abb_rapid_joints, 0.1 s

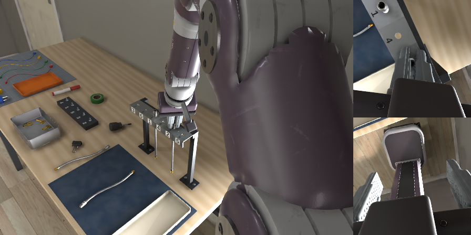R joints -14 8 21 126 0 25 14, 329 -122 384, 0 0 -100, 0 -100 0, 94. L joints -28 50 20 81 -2 6 2, 526 -54 251, 33 -17 -93, -47 -88 0, 10. Torso joints 936. Camera 50 316 738, 62 -49 -61, -60 -80 4
T_ROB_R: MoveAbsJ [-14.2,8.2,20.8,126.0,0.0,25.0,14.2], vmax, fine, tool0;
T_ROB_R: g_MoveTo 94.0;
T_ROB_L: MoveAbsJ [-27.7,50.2,20.2,81.4,-1.8,6.4,1.6], vmax, fine, tool0;
T_ROB_L: g_MoveTo 9.7;
Set_torso [936.2];

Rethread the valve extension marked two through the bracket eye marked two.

T_ROB_R: MoveAbsJ [-14.2,8.1,20.8,126.1,0.0,25.0,14.2], vmax, fine, tool0;
T_ROB_L: MoveAbsJ [-27.8,50.2,20.3,81.4,-2.6,6.6,2.7], vmax, fine, tool0;
T_ROB_L: g_MoveTo 0.0;
